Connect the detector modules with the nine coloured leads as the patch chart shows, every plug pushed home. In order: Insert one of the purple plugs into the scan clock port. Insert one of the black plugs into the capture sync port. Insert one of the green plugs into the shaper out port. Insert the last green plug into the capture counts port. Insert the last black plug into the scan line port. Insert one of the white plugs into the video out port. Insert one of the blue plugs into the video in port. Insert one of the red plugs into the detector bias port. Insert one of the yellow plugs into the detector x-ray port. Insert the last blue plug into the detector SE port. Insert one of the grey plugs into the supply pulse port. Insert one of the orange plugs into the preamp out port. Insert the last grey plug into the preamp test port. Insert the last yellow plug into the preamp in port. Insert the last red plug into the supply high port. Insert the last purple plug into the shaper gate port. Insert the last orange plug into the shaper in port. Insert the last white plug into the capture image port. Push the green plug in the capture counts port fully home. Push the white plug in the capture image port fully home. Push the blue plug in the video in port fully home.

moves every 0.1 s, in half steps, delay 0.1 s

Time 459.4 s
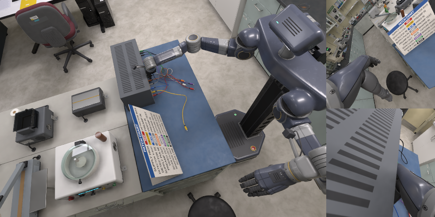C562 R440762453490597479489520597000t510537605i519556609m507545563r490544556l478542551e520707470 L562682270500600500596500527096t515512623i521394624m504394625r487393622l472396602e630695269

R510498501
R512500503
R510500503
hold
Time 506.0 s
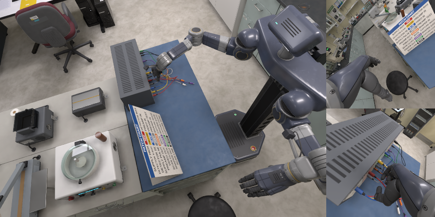C562 R458742433490596474454519587011t518529607i517566608m506543574r490541565l478539559e525704482 L562683270500600500596500527096t515512623i521394624m504394625r487393622l472396602e630695269

R565496462501428502500e530510542
R565500462501428504500e534508543
R564510464500428506500
R565520462501428504500
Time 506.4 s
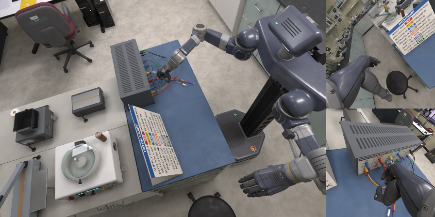C562 R472741425501597474416515552011t518529607i517566608m506543574r490540566l478539559e532706492 L562683270500600500596500527096t515512623i521394624m504394625r487393622l472396602e630695269

R565528462499428504500
R565532462496428505500e536540527
R565536462496428505500e535536524
R565536462496428505500e531536517
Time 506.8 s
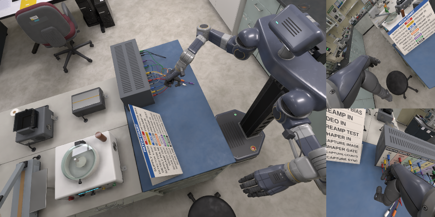C562 R487747417511597477401511500011t518529607i517566608m506543574r490540566l478539559e540714499 L562683270500600500596500527096t515512623i521394624m504394625r487393622l472396602e630695269

R565536462496428505500e524536509
R567536463497426503500
R567536463495426503500
R565536460493428502500
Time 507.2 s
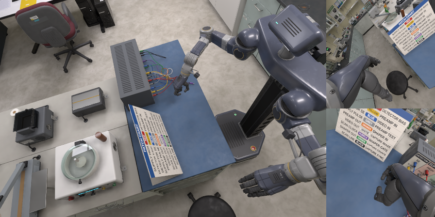C562 R501755408518597483415507447011t518529607i517566608m506543574r490540566l478539559e545721501 L562683270500600500596500527096t515512623i521394624m504394625r487393622l472396602e630695269

R565538460493430502500e498532485
R565536460493432502500e490526478
R565534462496442501500e486526475
R561534467496456501500e488524476
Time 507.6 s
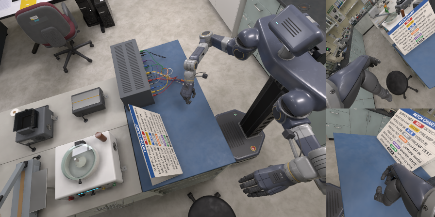C562 R516764399524597490454502411011t518529607i517566608m506543574r490540566l478539559e545729498 L562683270500600500596500527096t515512623i521394624m504394625r487393622l472396602e630695269

R549526474498474501500
R532516484498488499500
R516506494
R506502500
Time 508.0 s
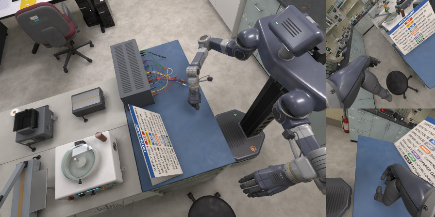C562 R526769393525597494475500403011t518529607i517566608m506543574r490540566l478539559e543733494 L562683270500600500596500527096t515512623i521394624m504394625r487393622l472396602e630695269

hold
hold
B500499500
B500493500
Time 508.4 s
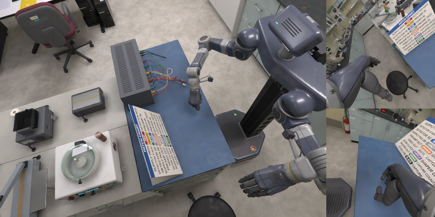C562 R527770393526596494476500403011t518529607i517566608m506543574r490540566l478539559e544733494 L562683270500600500596500527096t515512623i521394624m504394625r487393622l472396602e630695269

B500481500
B500467499
B500456499
B500447499
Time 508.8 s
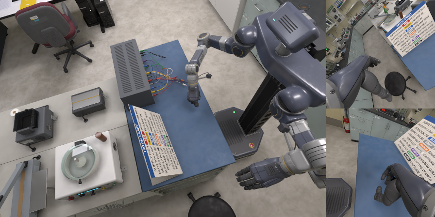C562 R524770402526597494475501403011t518529607i517566608m506543574r490540566l478539559e542733502 L560683278500600501596500527096t515512623i521394624m504394625r487393622l472396602e628695277

B501441499
B501439499
B500441499
B500446499
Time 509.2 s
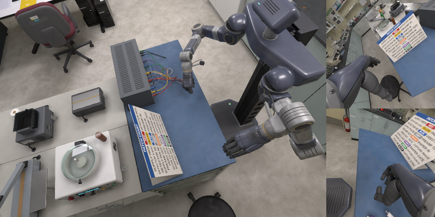C562 R517770428526596494475500403011t518529607i517566608m506543574r490540566l478539559e535733526 L551682305500600500596500527096t515512623i521394624m504394625r487393622l472396602e620695301

B500453499
B500463499
B500475500
B500489500
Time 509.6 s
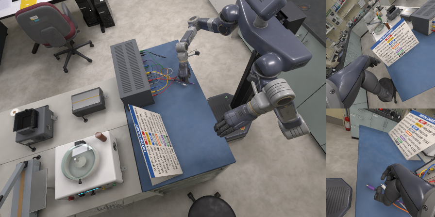C562 R511770448526596493475500403011t518529607i517566608m506543574r490540566l478539559e530733547 L546682325500600500596500526096t515512623i521394624m504394625r487393622l472396602e614695321

hold
hold
hold
hold
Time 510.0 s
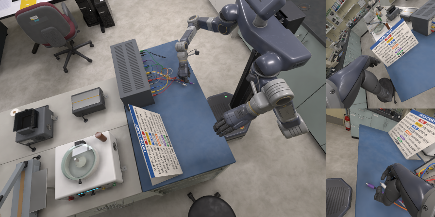C562 R512770447526596494475500403011t518529607i517566608m506543574r490540566l478539559e529733549 L546683324500600501596500527096t515512623i521394624m504394625r487393622l472396602e614695324

hold
hold
hold
hold
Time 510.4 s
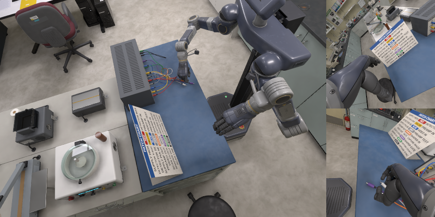C562 R511770448526596494475500403011t518529607i517566608m506543574r490540566l478539559e529733549 L546683325500600500596500526096t515512623i521394624m504394625r487393622l472396602e614695324

hold
R506514500
R513532497499502502500
R516542496499504502500
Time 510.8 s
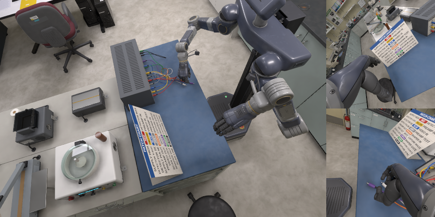C562 R512772448526596494475500403011t518529607i517566608m506543574r490540566l478539559e529734549 L546683325500600500596500526096t515512623i521394624m504394625r487393622l472396602e614695324

R518546497500504500500
R514542495
R509534498
R506522502
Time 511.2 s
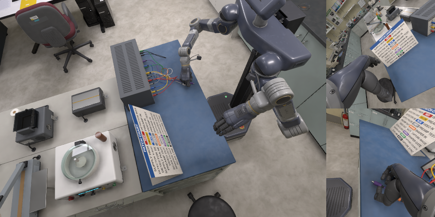C562 R515782446525596493473500404011t518529607i517566608m506543574r490540566l478539559e533739549 L546683325500600500596500526096t515512623i521394624m504394625r487393622l472396602e614695324

R503514503
hold
Rt499500500
R502504501500500500500t500505500i501495500
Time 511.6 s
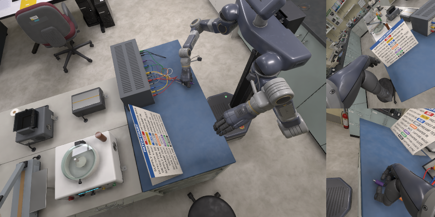C562 R515784446525597493472500404011t518529606i517566608m506543574r490540566l478539559e534741549 L546683325500600500596500526096t515512623i521394624m504394625r487393622l472396602e614695324

hold
Ri501495500
Ri500495500
Ri500495500
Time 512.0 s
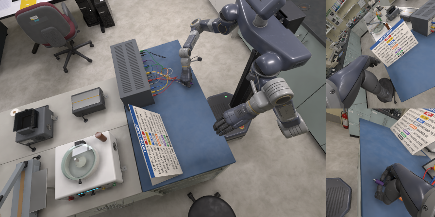C562 R515784446524597492472499404004t518533606i518561608m506543574r490540566l478539559e535741549 L546683325500600500596500526096t515512623i521394624m504394625r487393622l472396602e614695324

Rt499501500i500495500
Rt500500499i501497498
Rt501508496i502492495m500500498r500501498l501500498
Rt502515492i503486491m500500497r500500497
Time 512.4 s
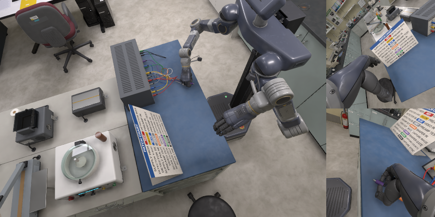C562 R515784446524597492472499404002t518533606i519557608m506543574r490540566l478539559e535741549 L546683325500600500596500526096t515512623i521394624m504394625r487393622l472396602e614695324

Rt502517491i503485491m500500497r500500497l501501497
Rt502517491i503484491m500500497r500500497
Rt502517491m500500497r500500497l501500498
Rm500500497r500500497l500500498
